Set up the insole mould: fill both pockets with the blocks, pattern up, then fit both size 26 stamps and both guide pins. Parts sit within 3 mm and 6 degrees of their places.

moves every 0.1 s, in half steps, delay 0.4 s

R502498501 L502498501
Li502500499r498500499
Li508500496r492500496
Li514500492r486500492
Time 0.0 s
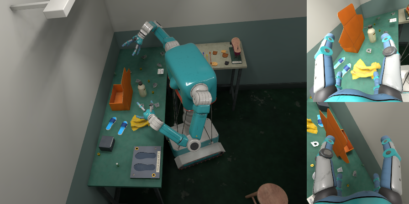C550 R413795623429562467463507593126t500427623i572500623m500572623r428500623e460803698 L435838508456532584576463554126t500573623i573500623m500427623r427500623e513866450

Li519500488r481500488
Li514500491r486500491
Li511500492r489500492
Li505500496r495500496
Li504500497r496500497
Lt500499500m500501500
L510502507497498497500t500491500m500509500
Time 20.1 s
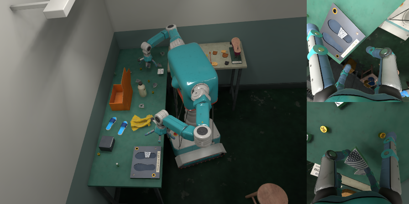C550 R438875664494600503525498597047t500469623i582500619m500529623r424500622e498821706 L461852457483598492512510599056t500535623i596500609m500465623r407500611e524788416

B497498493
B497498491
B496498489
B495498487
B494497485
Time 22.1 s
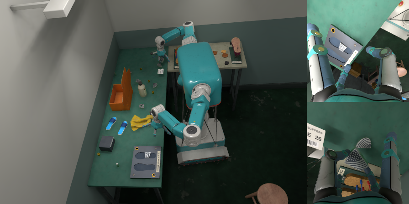C550 R468875677495600504541498591047t500469623i583500619m500529623r424500622e535821709 L455852470482598495528510595056t500535623i596500609m500465623r407500611e511788418

B493490477
B493489478
B494488482
R501496498 L503498499 B495488482
B496488486
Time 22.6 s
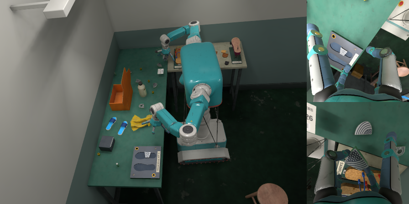C550 R479875681495600505547498588047t500469623i583500619m500529623r424500622e547821709 L453852475482598496534510593056t500535623i596500609m500465623r407500611e505788420

B496487488
B497487491
L503496499
hold
B499486497
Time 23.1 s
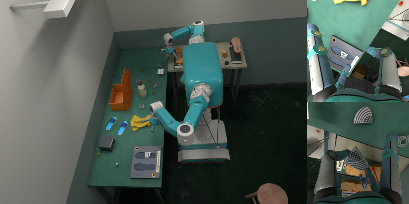C550 R485875682495600505550498587047t500469623i583500619m500529623r424500622e554821708 L452852478482598496538510592056t500535623i596500609m500465623r407500611e503788421

B498486496
B497486494
B496486491
B496486488
B496486486
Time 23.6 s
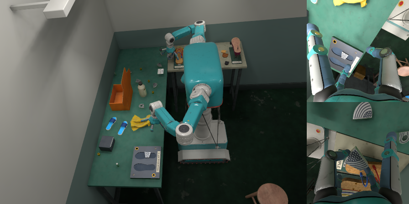C550 R487875683495600505551498586047t500469623i583500619m500529623r424500622e556821708 L452852479482598497539510592056t500535623i596500609m500465623r407500611e501788421

B496485486
B496485486
B496485486
B497484486
B497484487
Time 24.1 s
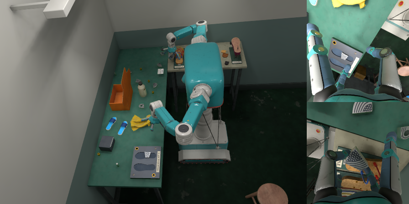C550 R491875684495600505553498585047t500469623i583500619m500529623r424500622e561821707 L452852480482598497540510591056t500535623i596500609m500465623r407500611e501788421

R500498500 B498484491
B499484492
hold
R502496501 L502498501
hold
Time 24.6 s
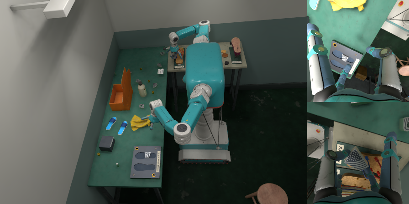C550 R497875685496600505555498583047t500469623i583500619m500529623r424500622e567821706 L451852482482598497543510590056t500535623i596500609m500465623r407500611e498788422

hold
hold
B500500500
hold
hold
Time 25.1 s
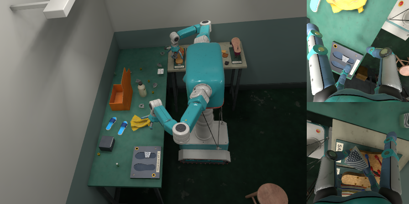C550 R497875685496600505556498583047t500469623i583500619m500529623r424500622e568821706 L450852483482598498544510589056t500535623i596500609m500465623r407500611e497788423

hold
hold
hold
hold
hold
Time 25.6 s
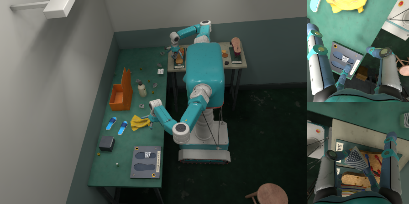C550 R498875685496600505556498583047t500469623i583500619m500529623r424500622e568821706 L450852483482598498544510589056t500535623i596500609m500465623r407500611e497788423

hold
hold
hold
hold
hold
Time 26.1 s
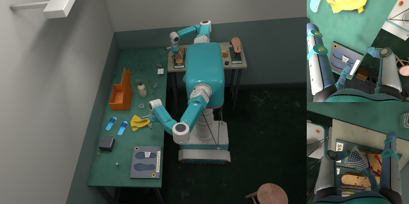C550 R498875685496600505556498583047t500469623i583500619m500529623r424500622e568821706 L450852483482598498544510589056t500535623i596500609m500465623r407500611e497788423

hold
hold
R500488500
R501476498
R494452493499502502500
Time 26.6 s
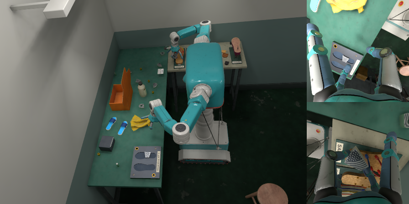C550 R498875685496600505556498583047t500469623i583500619m500529623r424500622e568821706 L450852483482598498544510589056t500535623i596500609m500465623r407500611e497788423

R483436485500504504500
R451458467502508510500
R426492451505514513500e414494515
R413512445502518514500e403526506
R415522446500518515500
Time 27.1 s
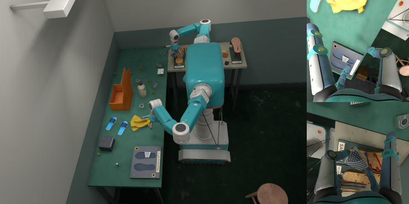C550 R495866684494600505557499582047t500469623i583500619m500529623r424500622e566818707 L450852483482598498544510589056t500535623i596500609m500465623r407500611e497788423

R427526453500514515500
R442530463499508511500
R465528475499504506500
R483522488
R495510496499502502500
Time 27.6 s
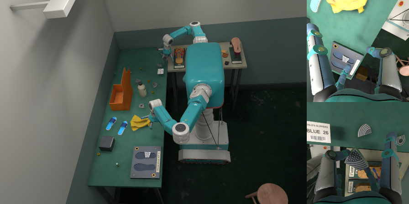C550 R474870670483598509568505573047t500469623i583500619m500529623r424500622e542825707 L450852483482598498544510589056t500535623i596500609m500465623r407500611e497788423

hold
hold
B499500500
B493500501
B482500502
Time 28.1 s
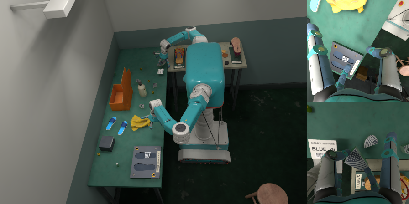C550 R468875667480598509570508571047t500469623i583500619m500529623r424500622e537831705 L450852483482598498544510589056t500535623i596500609m500465623r407500611e497788423

B469500503
B458501502
B449501503
B443501506
B439500509
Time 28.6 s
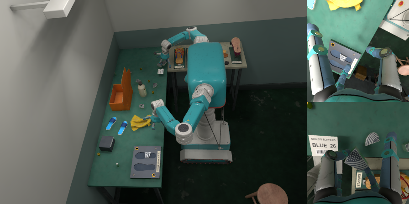C550 R475875665480598509569507572047t500469623i583500619m500529623r424500622e543831704 L459852481482598497543510590056t500535623i596500609m500465623r407500611e506788421

B439500510
B441501509
B447501509
B456501510
B466501508
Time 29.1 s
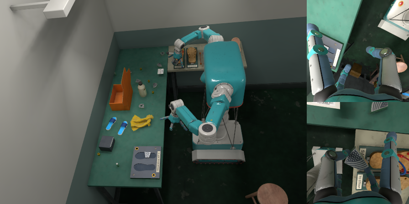C550 R508875661480598509567508573047t500469623i583500619m500529623r424500622e572831701 L495852477482598497541510591056t500535623i596500609m500465623r407500611e539788418

B478501507
hold
B499501508
B502501512
B505501519
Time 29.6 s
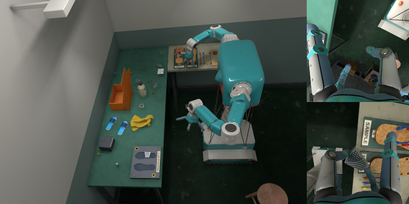C550 R525875659479597508566508575047t500469623i583500619m500529623r424500622e590831700 L515852475481598497540511591056t500535623i596500609m500465623r407500611e563788416

B507502526
R499498497 L501498498 B508503532
B509503539
B510504545
R500496500 B511506549
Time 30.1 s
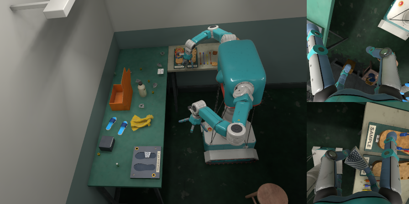C550 R515875653479598507560508579047t500469623i583500619m500529623r424500622e580831699 L519852468482598495533510594056t500535623i596500609m500465623r407500611e571788414

L501498498 B513507553
B514509556
B515510558
B516512561
L501500498 B517514561
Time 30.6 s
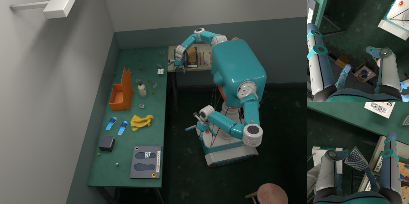C550 R490875632478598502542508590047t500469623i583500619m500529623r424500622e546831691 L533852452483598492512510599056t500535623i596500609m500465623r407500611e594788411

R501498498 B518516562
B520518561
B521519562
B521521564
R500496500 B521522563
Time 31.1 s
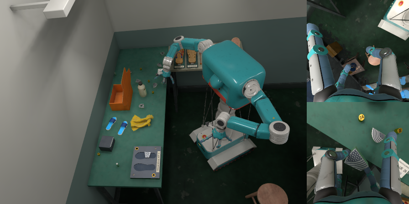C550 R466875599478598496517508598047t500469623i583500619m500529623r424500622e501831669 L556852438486598488486510598056t500535623i596500609m500465623r407500611e628788415

B520524560
B519526558
B518528556
B517530552
B516532549
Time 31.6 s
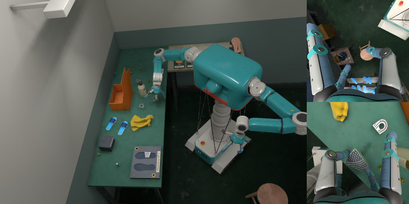C550 R449875554480598490486508599047t500469623i583500619m500529623r424500622e461831632 L583852428491598484457510589056t500535623i596500609m500465623r407500611e659788427

B515534544
B513535539
B511537532
L500498500 B509538526
B508540519
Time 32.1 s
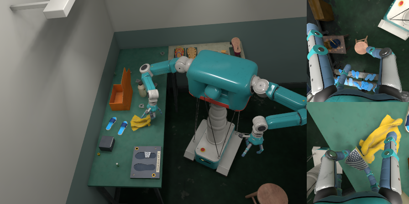C550 R445875512484598485461508592047t500469623i583500619m500529623r424500622e436831590 L607852425495598482434510575056t500535623i596500609m500465623r407500611e681788445

R501496503 B506541512
B503542505
L500496500 B501543498
B500544492
hold
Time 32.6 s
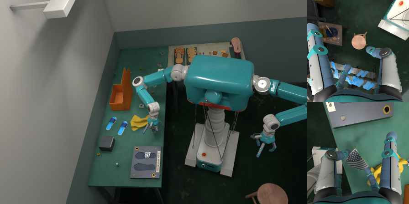C550 R448875484487598483445508583047t500469623i583500619m500529623r424500622e426831560 L623852426498598482422510562056t500535623i596500609m500465623r407500611e691788458

hold
hold
hold
hold
hold
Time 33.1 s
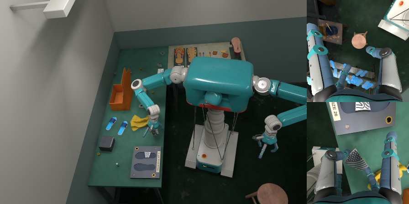C550 R447875484487598483447508584047t500469623i583500619m500529623r424500622e425831559 L621852424498598482423510563056t500535623i596500609m500465623r407500611e690788456

R492486488501504498500 B500500500
R483476470499512497500
R466486445495522496500
R459496422493530497500 L505498504
R456502414492536494500
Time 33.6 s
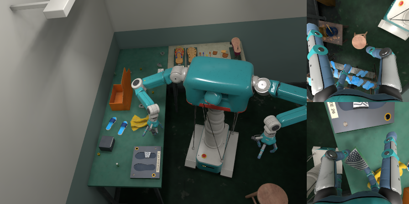C550 R444873484486598483450508586047t500469623i583500619m500529623r424500622e425831559 L619852423497598481424510565056t500535623i596500609m500465623r407500611e690788454

R449510410495542491500
R445516413505542485500 L499498497
R451516420516540479500
R459520431518534480500
R467526443516526483500
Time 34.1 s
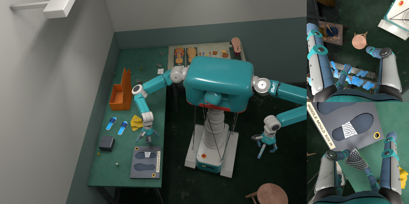C550 R433875460488598484480513597047t500469623i583500619m500529623r424500622e427835541 L621852424498598482423510563056t500535623i596500609m500465623r407500611e690788456

R476528465510516492500 L500498500
R487524485503510497500
R495514497
R498504499500502500500
L499496502
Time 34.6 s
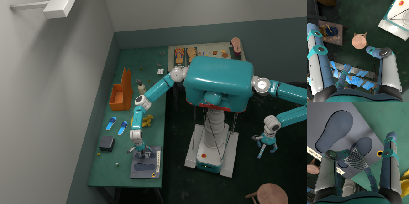C550 R425882445500600500504500600047t500469623i583500619m500529623r424500622e434834517 L621852424498598482423510563056t500535623i596500609m500465623r407500611e690788456

hold
hold
hold
hold
R501496503
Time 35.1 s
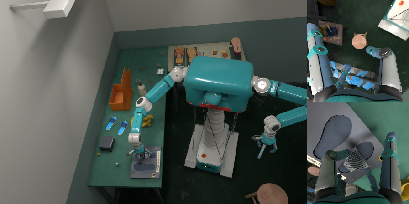C550 R424884444500600500507500600047t500469623i583500619m500529623r424500622e435835516 L621852424498598482423510563056t500535623i596500609m500465623r407500611e690788456

R502496505500498500500e503508503
R502498510
R504500511500498500500
R503500512
R504502511500498500500
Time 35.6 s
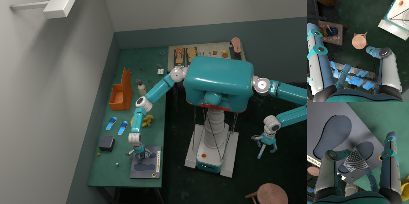C550 R424884445500600500506500600047t500469623i583500619m500529623r424500622e435835516 L621852424498598482423510563056t500535623i596500609m500465623r407500611e690788456

R502504505
R501506503
R500508500
R500508500
R501508503
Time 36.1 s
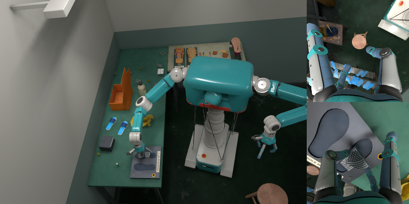C550 R424886447500600500505500600047t500469623i583500619m500529623r424500622e435837519 L621852424498598482423510563056t500535623i596500609m500465623r407500611e690788456

R501508503
R502508501
R502504501
R502502501
hold
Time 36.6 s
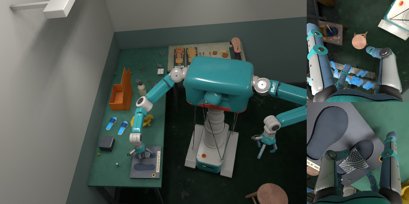C550 R424889447500600500505500600047t500469623i583500619m500529623r424500622e435838519 L621852424498598482423510563056t500535623i596500609m500465623r407500611e690788456

R504498502
R504500502
R502502501
hold
R502500501
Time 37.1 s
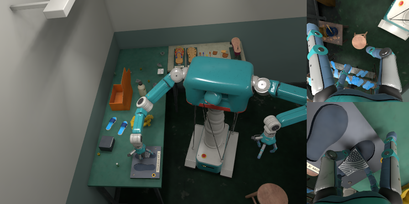C550 R425890447500600500505500600047t500469623i583500619m500529623r424500622e436838519 L621852424498598482423510563056t500535623i596500609m500465623r407500611e690788456

hold
hold
hold
R501498503t500516494i501500499m500478491
R501500503t500504499i501500500m500494499
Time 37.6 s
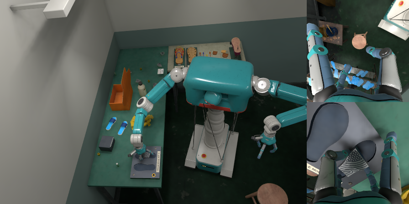C550 R425891447500600500505500600047t500469623i583500619m500529623r424500622e436839519 L621852424498598482423510563056t500535623i596500609m500465623r407500611e690788456

Rt500499500m500501500
R501496503t500498500i501500499m500503500
R499486502t500498500m500504500
R499472502t500496500i501500499m500507500r497500499
R501442503497500501500t500486499i507500495m500514500r489500494
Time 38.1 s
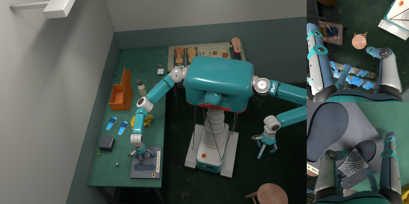C550 R425891447500600500505500600049t500466623i582500619m500529623r424500622e436839519 L621852424498598482423510563056t500535623i596500609m500465623r407500611e690788456

R503416508497500503500t500482499i510500493m500520500r486500491
R504400520495502506500t500487500i510500492m500516500r486500491
R505396533492502507500i508500494r490500492e459446541
R510402551486502511500r493500494e452438566
R511410567482502516500e455438587
